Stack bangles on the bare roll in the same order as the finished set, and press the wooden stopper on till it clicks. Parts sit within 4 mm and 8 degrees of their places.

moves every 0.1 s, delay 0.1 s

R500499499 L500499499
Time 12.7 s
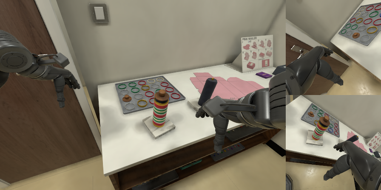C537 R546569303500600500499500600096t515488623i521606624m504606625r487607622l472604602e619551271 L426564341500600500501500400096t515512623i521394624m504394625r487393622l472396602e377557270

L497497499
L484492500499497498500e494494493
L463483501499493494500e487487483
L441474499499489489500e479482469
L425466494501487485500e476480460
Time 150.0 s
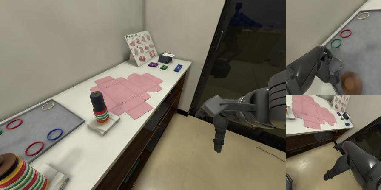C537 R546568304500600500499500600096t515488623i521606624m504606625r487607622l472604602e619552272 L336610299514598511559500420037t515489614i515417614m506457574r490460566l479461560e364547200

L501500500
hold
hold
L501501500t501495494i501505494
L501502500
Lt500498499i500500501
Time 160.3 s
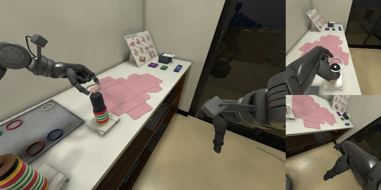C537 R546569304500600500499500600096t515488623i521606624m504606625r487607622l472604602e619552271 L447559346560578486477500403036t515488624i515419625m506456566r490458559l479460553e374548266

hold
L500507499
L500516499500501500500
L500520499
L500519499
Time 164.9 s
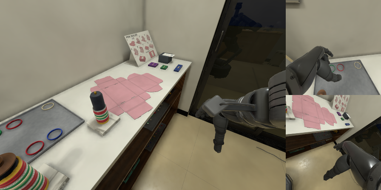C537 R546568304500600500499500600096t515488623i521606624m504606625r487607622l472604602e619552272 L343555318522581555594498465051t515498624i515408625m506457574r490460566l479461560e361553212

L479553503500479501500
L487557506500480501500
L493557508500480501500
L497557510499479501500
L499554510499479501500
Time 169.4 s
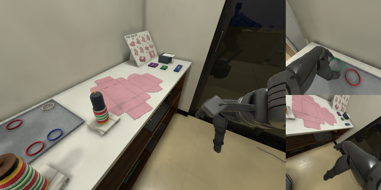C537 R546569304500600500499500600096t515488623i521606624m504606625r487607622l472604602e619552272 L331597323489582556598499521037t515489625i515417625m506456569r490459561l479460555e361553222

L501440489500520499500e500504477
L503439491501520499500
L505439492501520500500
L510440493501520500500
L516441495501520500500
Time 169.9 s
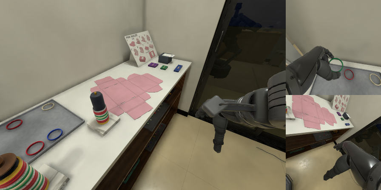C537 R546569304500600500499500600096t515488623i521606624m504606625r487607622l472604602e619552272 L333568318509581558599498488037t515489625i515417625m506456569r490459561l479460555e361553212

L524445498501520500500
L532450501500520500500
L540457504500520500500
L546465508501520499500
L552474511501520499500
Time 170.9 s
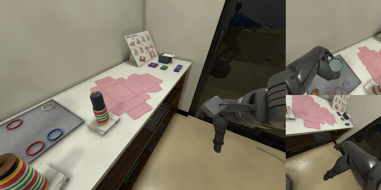C537 R546569304500600500499500600096t515488623i521606624m504606625r487607622l472604602e619552272 L373536324544580540569498428037t515489625i515417625m506456569r490459561l479460555e361548227

L557507518501520499500e503495519
L556507518501520499500e504494522
L557507518501520500500e504494524
L556509518501520500500e505494528
L557508518501520499500e508495530
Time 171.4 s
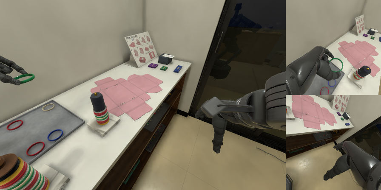C537 R546569304500600500499500600096t515488623i521606624m504606625r487607622l472604602e619552272 L402540333556579523541498409037t515489625i515417625m506456569r490459561l479460555e362547238

L557508518501520499500e511496534
L557508518501520499500e513495535
L558511518501520499500e516498538
L554515516501519499500e517500536
L550523514501520500500
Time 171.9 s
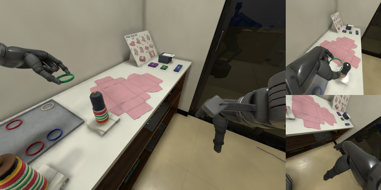C537 R546569304500600500499500600096t515488623i521606624m504606625r487607622l472604602e619552272 L430545341562579503507499400037t515489625i515417625m506456569r490459561l479460555e368544254

L539526511501518500500
L526527507501515499500
L514520503501510499500
L507513501500506499500
L504506499500503500500
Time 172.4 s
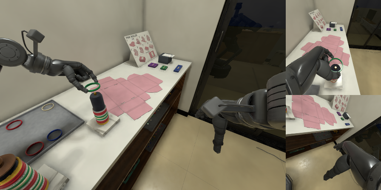C537 R546569304500600500499500600096t515488623i521606624m504606625r487607622l472604602e619552271 L447557346561578487479500402037t515489625i515417625m506456569r490459561l479460555e374548266

hold
hold
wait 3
L499499499
hold
hold
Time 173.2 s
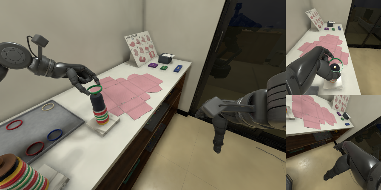C537 R546569304500600500499500600096t515488623i521606624m504606625r487607622l472604602e619552271 L448559346560578485476500403037t515489625i515417625m506456569r490459561l479460555e375549266

hold
L499508498
L499516498
L499520498
L500519499
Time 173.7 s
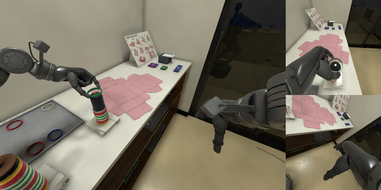C537 R546569304500600500499500600096t515488623i521606624m504606625r487607622l472604602e619552271 L447563346560578485476500403037t515489625i515417625m506456569r490459561l479460555e374551266

L500519499
L501520499
L501522499
L500525499
L500524499e498506497
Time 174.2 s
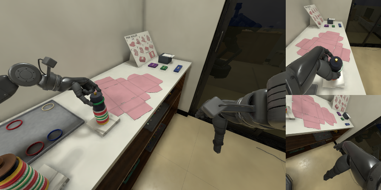C537 R546569304500600500499500600096t515488623i521606624m504606625r487607622l472604602e619552271 L447574346560578485476500403037t515489625i515417625m506456569r490459561l479460555e373555264

L500521499e498504497
L500514499
L500509499
hold
hold
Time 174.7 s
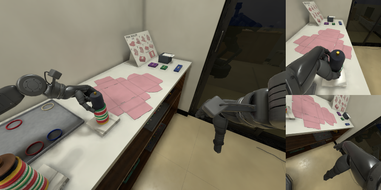C537 R546569304500600500499500600096t515488623i521606624m504606625r487607622l472604602e619552271 L447582346561578485476500403037t516489625i515417625m506456569r490459561l479460555e372557263

hold
Lt500498500i500502500
L499497500t499500500i500501500
L496493500t500501500i500499500
L494487500t500502500i500498500
L496478500t500504500i500496500m500500501r500500501l500500501
L498470500500499500500t500509500i500491500m500500503r500500502l500500502
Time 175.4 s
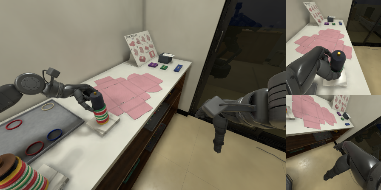C537 R546569304500600500499500600096t515488623i521606624m504606625r487607622l472604602e619552271 L446580346560578485476500403038t516490625i515416625m506456569r490459561l479460555e372556262

L500460499500492500500m500500504r500501503
L498454498500484501500t500505500r500500502l500500502
L485456501500480501500i500499500m500500502r499500502
L470467506500479501500r499500502l500500501
L458481510500479500500m500500501l500501501e493489486
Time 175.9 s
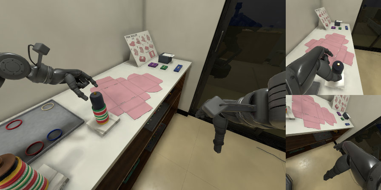C537 R546569304500600500499500600096t515488623i521606624m504606625r487607622l472604602e618552271 L443562347561579496494500400051t516499625i515408626m506457573r490459564l479460558e371550261

L454491512499479500500r500500501
L451497513499479501500
L452499513500479501500l501500501
L452499512500479501500
L452499512500479501500
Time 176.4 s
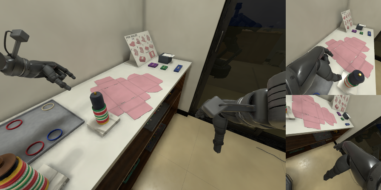C537 R546569304500600500499500600096t515488623i521606624m504606625r487607622l472604602e619552271 L420557354559579517529499404051t515499625i515408626m506457574r490460566l478461559e368547255

L452500512499480501500
L453502513499480501500
L453505513500479501500e500498500
L454508513500479501500e500498500
L456512512500479501500
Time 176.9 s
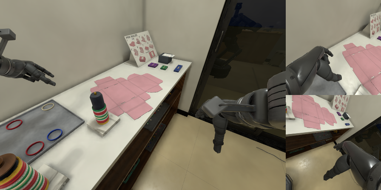C537 R546569304500600500499500600096t515488623i521606624m504606625r487607622l472604602e619552272 L396559362549580535561498421051t515499625i515408626m506457574r490460566l479461560e367547253

L457518511499479501500
L460523511500479501500
L464529510500479501500
L469535509500478502500
L474539508499479502500
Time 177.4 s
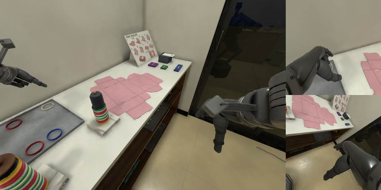C537 R546568303500600500499500600096t515488623i521606624m504606625r487607622l472604602e619551271 L374568368533581549585498447051t515499625i515408626m506457574r490460566l479461560e368548254

L479543506499479501500e506508512
L485546504500479501500
L490546502500479501500
L494545501500479501500
L497537500500482501500
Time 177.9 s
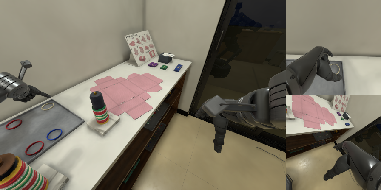C537 R546568303500600500499500600096t515488623i521606624m504606625r487607622l472604602e619551271 L363591371512582557598499481051t515499625i515408626m506457574r490460566l479461560e371554260

L501528500500486501500
L501516500500491500500
L501508499500495500500
L500502499
L501500499
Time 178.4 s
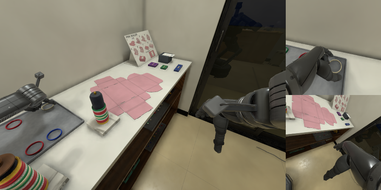C537 R546568303500600500499500600096t515488623i521606624m504606625r487607622l472604602e619551271 L362604372499582558600500502051t515499625i515408626m506457574r490460566l479461560e375558266

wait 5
L501498499
hold
hold
hold
L500504499t500499500
L500510498t500496500i500504500m500500499r500500499l500500499e501500502
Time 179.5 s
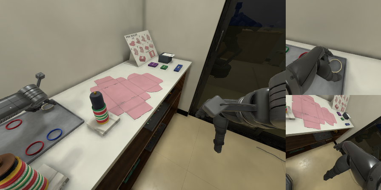C537 R546568303500600500499500600096t515488623i521606624m504606625r487607622l472604602e619551271 L362604372499582558600500502051t515499625i515408626m506457574r490460566l479461560e375559267

L500511498500500499500t500499500i500501500m500500501r500501500l500501500
L500507499t499499500i500501500m500500501
Lt500496500i501504500m500500498r500500498l500500499
L501500499t500499500i500501500m500500499r500499500l500499500
Lt500496500i500504500m500500498r500499498l500499499
Lt500496500i500504500m500500498r500499498l500499498
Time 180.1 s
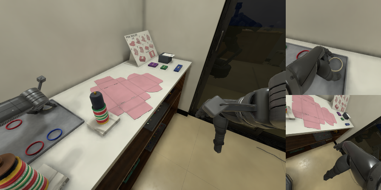C537 R546569303500600500499500600096t515488623i521606624m504606625r487607622l472604602e619551271 L361608372499582558600499502045t516494625i516412626m506456572r490459565l478460559e375559267

Lm500500497r500500497
Lt500496500i500504500m500500497r500500497l501500498
L501501499i499504500l501500498
Lt499497500i499505500
Lt499497500m500500499
Lt499497500r500499499
Lt499497500i500505500
hold
Lt499497500
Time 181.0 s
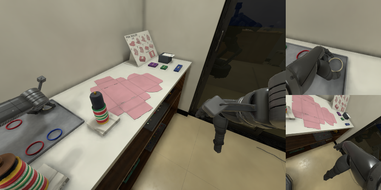C537 R546569304500600500499500600096t515488623i521606624m504606625r487607622l472604602e619552272 L361608372499582558600499502038t516489625i516416625m506456568r490459561l479460555e375559267

L500499499i500505500
L500497499
L500492499
L501487499t500496500
L504482498500502500500
L509481496500506500500
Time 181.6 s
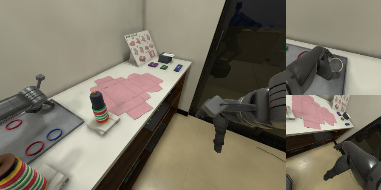C537 R546568303500600500499500600096t515488623i521606624m504606625r487607622l472604602e619551271 L362605371500582557600499502037t515489625i516418626m506456568r490459561l479460555e375558266

L515478494500511500500
L521475493500515500500
L525471492501519500500
L526471491501520499500
L526471491501520499500
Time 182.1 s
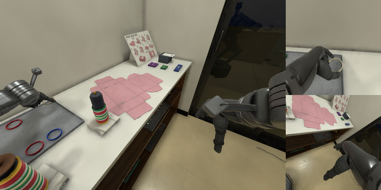C537 R546568303500600500499500600096t515488623i521606624m504606625r487607622l472604602e619551271 L371594369513582556598499479037t515489625i516418626m506456568r490459561l479460555e371555260

L527472492501520499500
L529473491501521499500
L529474491500521499500
L530475491500520500500e496491490
L530477491501520500500
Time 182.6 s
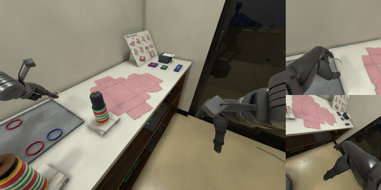C537 R546568304500600500499500600096t515488623i521606624m504606625r487607622l472604602e619552271 L385581364533581549585498447037t515489625i516418626m506456568r490459561l479460555e367552253

L532477490501520499500
L532479490500520499500
L533479490500520499500
L533481490501520499500
L535482490501521499500
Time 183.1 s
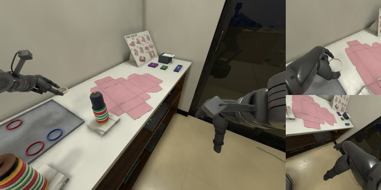C537 R546569304500600500499500600096t515488623i521606624m504606625r487607622l472604602e619552272 L402571360548580536562498422037t515489625i516418626m506456568r490459561l479460555e366550250

L535484490501520499500
L535485490501520499500t501496500i499504500
L535486490500520499500
L536486490500520499500
L537487490501520500500e506496513
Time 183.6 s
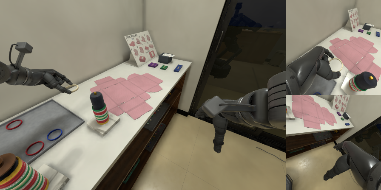C537 R546569304500600500499500600096t515488623i521606624m504606625r487607622l472604602e619552272 L419564354558579518531498405036t516489625i514418626m506456568r490459561l479460555e367549253

L537488490501520500500e506494512
L537488490501521499500
L536489490500520499500
L536492490500520499500
L533494491500518499500
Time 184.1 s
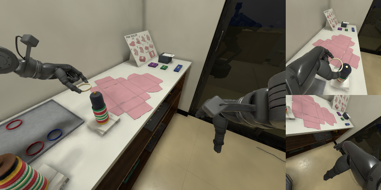C537 R546569304500600500499500600096t515488623i521606624m504606625r487607622l472604602e619552272 L438559349562579498497499400036t516489625i514418626m506456568r490459561l479460555e370547259

L526497493501516499500
L517499494501511500500
L510501496500506500500
L505500497500503500500
hold
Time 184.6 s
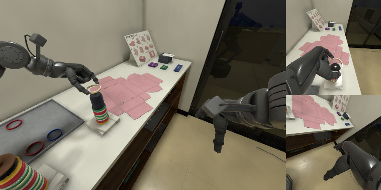C537 R546569304500600500499500600096t515488623i521606624m504606625r487607622l472604602e619552271 L447559346560578486477500403036t516489625i514418626m506456568r490459561l479460555e374548265

Lt499496500i501504500
hold
hold
L501508499
L501516499
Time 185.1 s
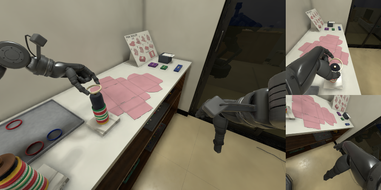C537 R546569304500600500499500600096t515488623i521606624m504606625r487607622l472604602e619552271 L448559346560578485476500403036t515489625i515418626m506456568r490459561l479460555e374548266

L501520499
L500518499
L500518499
L500518498
L500520499e498504497
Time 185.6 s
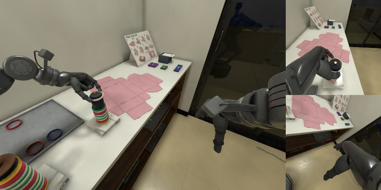C537 R546569304500600500499500600096t515488623i521606624m504606625r487607622l472604602e619552271 L448568346560578485476500403036t515489625i515418626m506456568r490459561l479460555e373552264

L500522499
L500520499
L500517499
L500512499
L500508499
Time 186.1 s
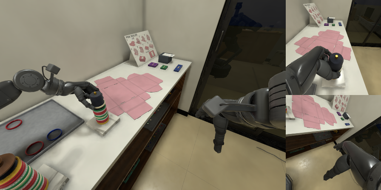C537 R546569303500600500499500600096t515488623i521606624m504606625r487607622l472604602e619551271 L448578346560578485476500403036t515489625i515418626m506456568r490459561l479460555e372554263

Lt501496499
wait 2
L501499499
hold
L500498499t500498500i500502500
Lt500500501i500500501
L497494500t500501500i500499500
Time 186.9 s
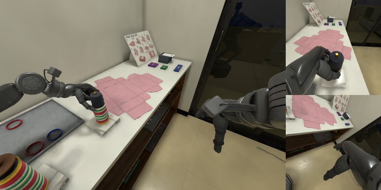C537 R546569304500600500499500600096t515488623i521606624m504606625r487607622l472604602e619552271 L448580346560578485476500403036t516489624i515418626m506456568r490459561l479460555e372555263

L495490500t500502500i500498500
L495482500t500502499i500498499
L497473500t500506500i500494500m500500502r500500502l500500501
L497462499500495500500t500508500i500492500m500500504l500500502
L494452496500488500500m500500504
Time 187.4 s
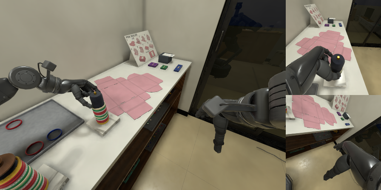C537 R546569303500600500499500600096t515488623i521606624m504606625r487607622l472604602e619552271 L446574346560578485476500403042t515492624i515414626m506456569r490459561l479460555e372554263

L481455491500483500500m500500503r500500502l500500502e491480483
L464469486499481501500m500500502
L450485482499480501500r500500502
L445494481499480501500m500500501l500500501
L444497481500481500500r500501501
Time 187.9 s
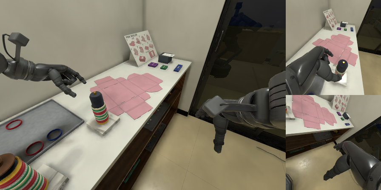C537 R546568303500600500499500600096t515488623i521606624m504606625r487607622l472604602e618551271 L433557342562579502504499400051t515498624i515408626m506457574r490459564l478460558e367547253

L445498481500481500500r500501501l500501501
L446499480499481501500r500501501
L447499480499481501500l501501501
L446499481499480501500
L446499481499480501500
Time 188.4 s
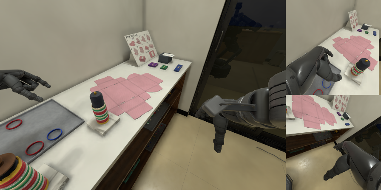C537 R546568304500600500499500600096t515488623i521606624m504606625r487607622l472604602e619552272 L405557334557579521537499407051t515498624i515408626m506457574r490460566l478461559e361550232

L446498481500481501500
L446499481500481501500
L446499481499480501500
L447499481499480501500
L447500481499480501500e500505482
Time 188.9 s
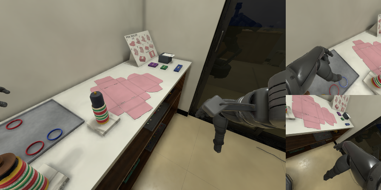C537 R546568304500600500499500600096t515488623i521606624m504606625r487607622l472604602e619552272 L377557326546580539566498424051t515498624i515408626m506457574r490460566l479461560e361551217

L447502482500481501500
L447506482500480501500
L448511482499480501500
L450516483499480501500
L452522484499480501500
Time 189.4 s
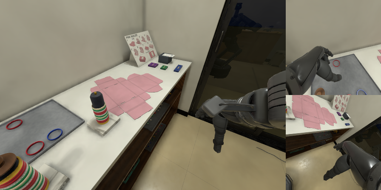C537 R546569304500600500499500600096t515488623i521606624m504606625r487607622l472604602e619552272 L350560317530581551587499451051t515498624i515408626m506457574r490460566l479461560e362553208

L457530485499480501500
L462536486500480501500e502503490
L470543489500481501500
L476548491500480501500
L483551494499480501500
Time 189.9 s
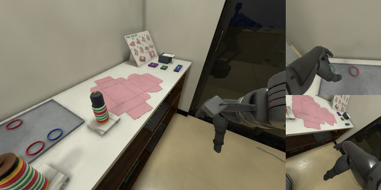C537 R546569304500600500499500600096t515488623i521606624m504606625r487607622l472604602e619552272 L328576310511581557598499483051t515498624i515408626m506457574r490460566l479461560e363554202

L489552496499480501500
L494546498500482501500
L498537498500485501500
L500524499500489500500
L501514499499493500500
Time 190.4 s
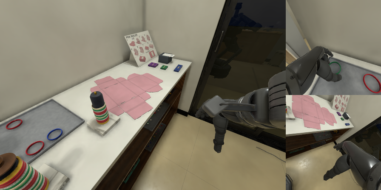C537 R546568304500600500499500600096t515488623i521606624m504606625r487607622l472604602e619552272 L321600308492582557599500514051t515498624i515408626m506457574r490460566l479461560e362552206

L501507500
L501502500500499500500
hold
hold
L502504499t499497500i500501500
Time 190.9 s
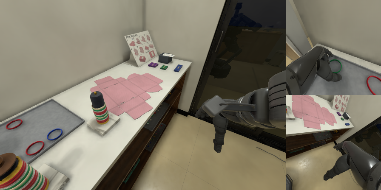C537 R546568304500600500499500600096t515488623i521606624m504606625r487607622l472604602e619552272 L321604308489582556598500520051t515498624i515408626m506457574r490460566l479461560e361553209

L502510498i500503500
L502511498500500499500t500497500
L501507499t500497500i500501500l500500499
L501503500t500495500i500503500m500500498r500499498l500500498
Lt500499500i500499500m500500501r499500500l500499500
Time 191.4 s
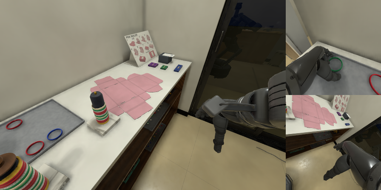C537 R546569304500600500499500600096t515488623i521606624m504606625r487607622l472604602e619552272 L322608308489582556598499520046t515494624i515410626m506457574r490460566l479461559e361552209

Lt500502500i500501500m500500501r500500501l500500501
Lm500500501l500500501
hold
Lt500496500i500504500
L501501500i500509500
Lt499495500
Lt499495500i499504500
Li499504500
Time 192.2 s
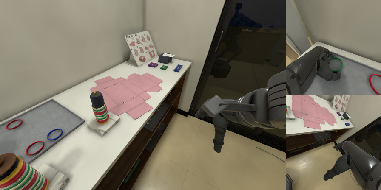C537 R546569304500600500499500600096t515488623i521606624m504606625r487607622l472604602e619552272 L321608308489582556598499520041t516492624i516415626m506457574r490460566l479461560e361552210

Lt499496500i499504500
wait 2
L501500500
L501497500
L501493500i500501500
L501487500t500497500i500503500m500500498r500500498l500500498
L506482499500502500500m500500497r500500497
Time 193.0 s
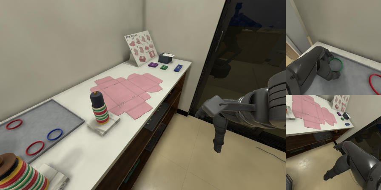C537 R546568304500600500499500600096t515488623i521606624m504606625r487607622l472604602e619552272 L322608308489582556598499520037t515488624i515417626m506457574r490460566l479461560e361552209

L515479499500506500500t501496500i500504500m500500497l501500497e502502489
L525475499500511500500m500500497r500500497e503503482
L534470499501516500500t500496500m500500497l500499498e504503480
L539465501501519500500r500499498
L541466502501520499500l500499499
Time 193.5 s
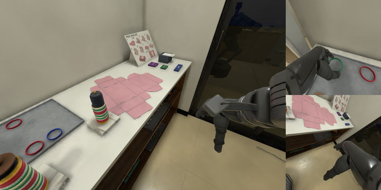C537 R546568304500600500499500600096t515488623i521606624m504606625r487607622l472604602e619551272 L331597308497582557600499507036t515488625i515417626m506456570r490460562l479461556e363553203

L542467503500521499500
L543468505501521499500
L543469507501521500500
L544470508501521499500
L545471509500521499500e498504506
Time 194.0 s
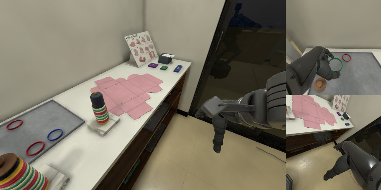C537 R546569304500600500499500600096t515488623i521606624m504606625r487607622l472604602e619552272 L352582310518581556596499472036t515487625i515417626m506457569r490459561l479460555e364553198

L545472511500520499500
L545473513501520500500
L547475515501521499500
L547477516501521499500
L547478517501521499500
